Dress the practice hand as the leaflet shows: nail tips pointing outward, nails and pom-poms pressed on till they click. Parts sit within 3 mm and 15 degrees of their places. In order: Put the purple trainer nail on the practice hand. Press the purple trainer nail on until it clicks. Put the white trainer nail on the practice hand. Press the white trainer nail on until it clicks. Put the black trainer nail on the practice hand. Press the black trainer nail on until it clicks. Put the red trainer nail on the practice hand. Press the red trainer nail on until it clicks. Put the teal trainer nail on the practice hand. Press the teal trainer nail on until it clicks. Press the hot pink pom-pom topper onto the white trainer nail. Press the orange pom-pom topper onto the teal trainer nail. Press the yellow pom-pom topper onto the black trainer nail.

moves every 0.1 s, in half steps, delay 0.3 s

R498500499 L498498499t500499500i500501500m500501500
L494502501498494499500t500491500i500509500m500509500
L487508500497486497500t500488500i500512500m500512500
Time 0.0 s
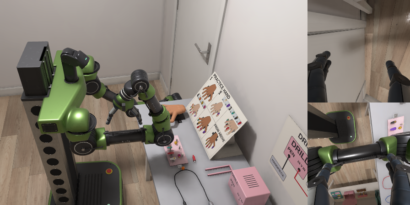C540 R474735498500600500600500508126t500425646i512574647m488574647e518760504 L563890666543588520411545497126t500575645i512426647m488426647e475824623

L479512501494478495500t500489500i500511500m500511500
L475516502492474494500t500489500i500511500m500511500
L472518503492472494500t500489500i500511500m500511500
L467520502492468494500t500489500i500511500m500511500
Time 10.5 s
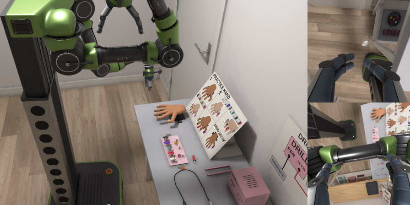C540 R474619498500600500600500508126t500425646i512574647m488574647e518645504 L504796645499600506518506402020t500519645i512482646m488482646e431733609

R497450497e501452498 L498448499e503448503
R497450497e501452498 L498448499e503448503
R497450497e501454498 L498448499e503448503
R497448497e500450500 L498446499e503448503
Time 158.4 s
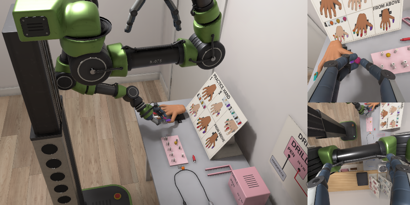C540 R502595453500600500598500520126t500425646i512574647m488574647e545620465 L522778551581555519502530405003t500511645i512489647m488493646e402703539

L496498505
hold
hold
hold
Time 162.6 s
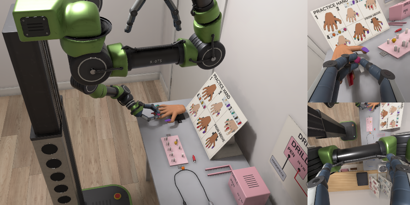C540 R502595453500600500598500520126t500425646i512574647m488574647e545620465 L515788567596527492480542411002t500511645i512488647m488493646e426708537

Li500515494m500511495
hold
hold
L497506500
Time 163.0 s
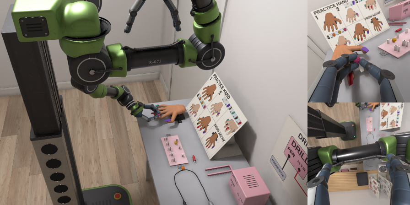C540 R502595453500600500598500520126t500425646i512574647m488574647e545621465 L515789567596527492481543412001t500509644i512488647m488493646e426708538

L497502500
L497500500
L497498500t500489495i500512496m500508496
Lt500496499i500504499m500503499
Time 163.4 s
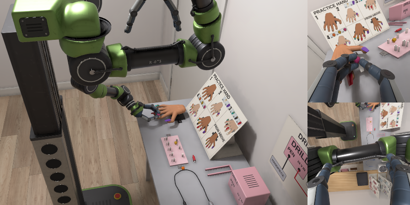C540 R502595453500600500598500520126t500425646i512574647m488574647e545621465 L515788567596527492480543412001t500509644i512488647m488494646e426708537

Lt500501500i500499500m500499500
Lt500502500i500498500m500498500
Lt500503500i500497500m500497500
Li500496500m500496500
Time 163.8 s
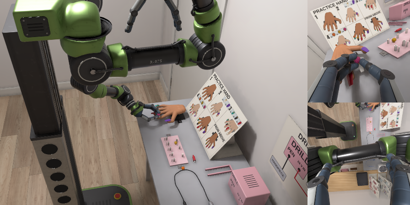C540 R502595453500600500598500520126t500425646i512574647m488574647e545620465 L515788567596528492480542412003t500510645i512487647m488493646e425708537

Lt500502499
Li500499499
Li500501500
hold
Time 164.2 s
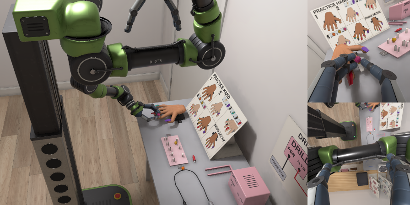C540 R502595453500600500598500520126t500425646i512574647m488574647e545620465 L515788567596528492480542411009t500513645i512484647m488490646e425708537

Lt500501501i500501500m500497500
L493498499
L487496500t500502501m500497500
L479494501
L476492501
L476492501
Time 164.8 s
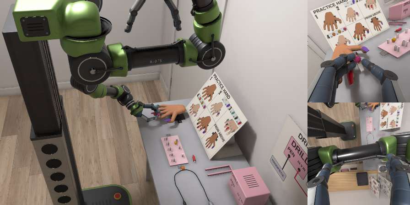C540 R502595453500600500598500520126t500425646i512574647m488574647e545620465 L514788567596528492480542411013t500515645i512484647m488486646e425708536

L479494501
hold
hold
L497498500
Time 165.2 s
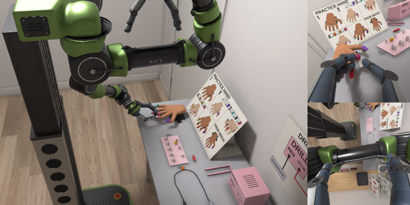C540 R502595453500600500598500520126t500425646i512574647m488574647e545620465 L511787567596528492480542411014t500516645i512484647m488485646e425707534

hold
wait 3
L501482496499498502500
L505466488496496505500
L516460469491492511500
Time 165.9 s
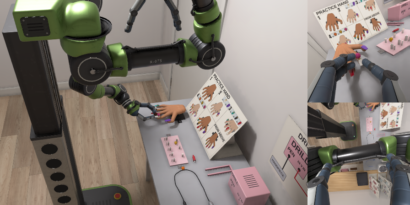C540 R502595453500600500598500520126t500425646i512574647m488574647e545620465 L509787568596528492480542411014t500516645i512484647m488485646e424707533

L528466448489488517500
L542478428484484523500
L549488416481480529500
L553494409480478530500
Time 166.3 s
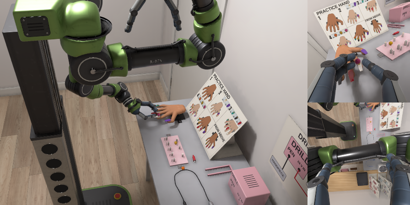C540 R502595453500600500598500520126t500425646i512574647m488574647e545620465 L512781563594533495482537409014t500516645i512484647m488485646e418706528

L554496404479478532500
L555496403477478530500
L557498404477478530500
L557500404477478530500
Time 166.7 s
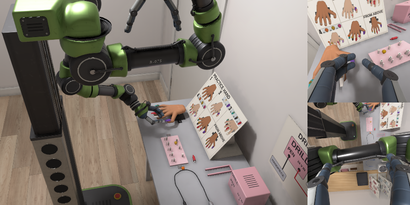C540 R502595453500600500598500520126t500425646i512574647m488574647e545620465 L522780548587550502488524404014t500516645i512484647m488485646e407704535

L557502404477478530500
L555506405479478532500
L554508407479478532500
L554510410477480533500
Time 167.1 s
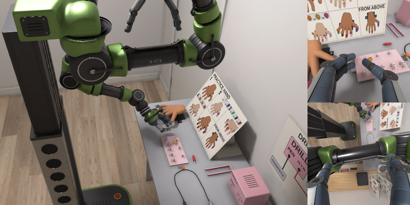C540 R502595454500600500598500520126t500425646i512574647m488574647e545620465 L530781534577564505497511401014t500516645i512484647m488485646e409705544

L554510410476480532500
L553512411477478533500
L553514411479478532500
L553514411479478532500
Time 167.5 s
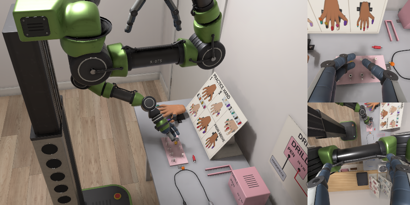C540 R502595453500600500598500520126t500425646i512574647m488574647e545620465 L540783518562578505510499401014t500516645i512484647m488485646e422708548

L550514414479478532500
L546520423480482527500
L539526434484486523500
L532534446489488517500
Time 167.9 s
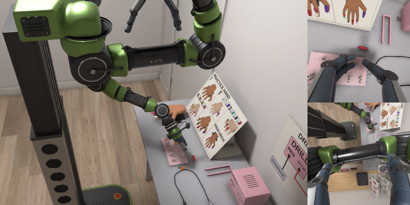C540 R502595453500600500598500520126t500425646i512574647m488574647e545620465 L551787500543590501527488404014t500516645i512484647m488485646e445708542

L525536458493492512500
L513526475495496506500
L505512488497498503500
hold
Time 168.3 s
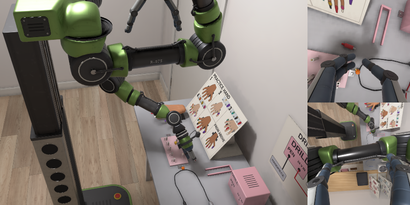C540 R502595453500600500598500520126t500425646i512574647m488574647e545620465 L557792491533594497535485408014t500516645i512484647m488485646e457705537

hold
hold
L499498502
hold
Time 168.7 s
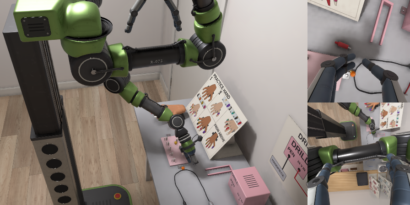C540 R502595453500600500598500520126t500425646i512574647m488574647e545620465 L558794488530595496537484409014t500516645i512484647m488485646e463703534

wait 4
L497498503
hold
hold
L497498500
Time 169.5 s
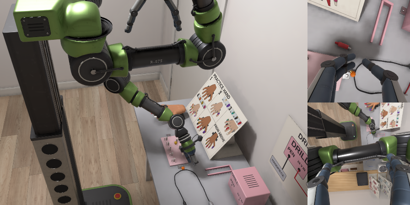C540 R502595453500600500598500520126t500425646i512574647m488574647e545620465 L558794488530595496537484409014t500516645i512484647m488485646e464702534

hold
L497500497
L490508487
L482516475
L479524472
L482528477
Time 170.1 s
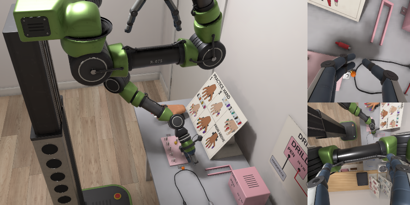C540 R502595453500600500598500520126t500425646i512574647m488574647e545620465 L558794488530595496537484409014t500516645i512484647m488485646e463703534

L485522487
L482516493
L477508496
L474502497
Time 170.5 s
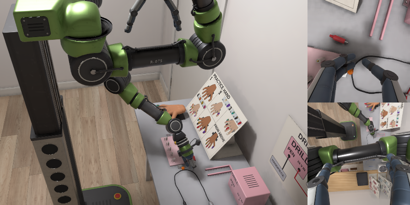C540 R502595453500600500598500520126t500425646i512574647m488574647e545620465 L555798484530595496537484408014t500516645i512484647m488485646e465702532

L474498497
L471500497m500497501
L471502497m500496502
L471502497
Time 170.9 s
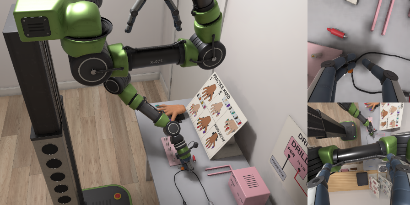C540 R502595453500600500598500520126t500425646i512574647m488574647e545620465 L552800483531595496537484408013t500516645i512484647m488487645e462703532

L471502497m500494503
L471502497
L471500497m500493503
L471498497m500492502
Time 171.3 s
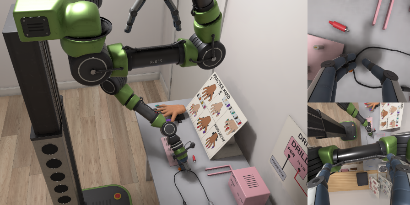C540 R502595453500600500598500520126t500425646i512574647m488574647e545620465 L549800482531595496537484408013t500516645i512484647m488488645e459704533

L477490499m500492502
L486476498m500494501
L494460501m500499500
L497452500m500503499
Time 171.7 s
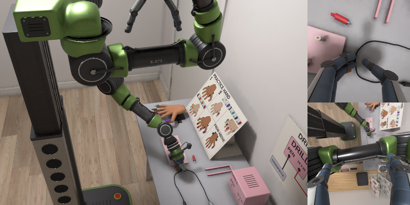C540 R502595453500600500598500520126t500425646i512574647m488574647e545620465 L544801481530595496537484408014t500516645i512484647m488485647e455705534

L499462502m500504499
Lm500504499
hold
hold
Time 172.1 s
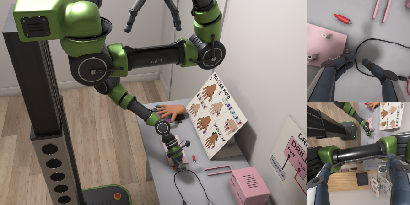C540 R502595453500600500598500520126t500425646i512574647m488574647e545620465 L543795481531595496537484408016t500516645i512484647m488481648e451706536

hold
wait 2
L493500502505494504500t500498499i500502499m500502499
L487504503509488508500t500494498i500505498m500505498
L481508505517482514500t500498499i500502499m500502499
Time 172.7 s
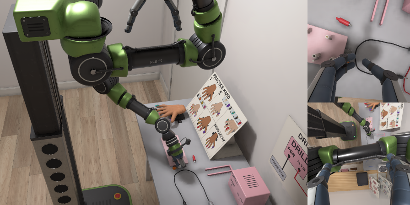C540 R502595453500600500598500520126t500425646i512574647m488574647e545620465 L543793481530595496537484409014t500516645i512484647m488485647e450707537

L475510508523476516500t500494498i500505499m500505499
L474510509526474519500t500491496i500508497m500508497
L474510509524472518500
L478508508521476515500t500506503i500496502m500495502
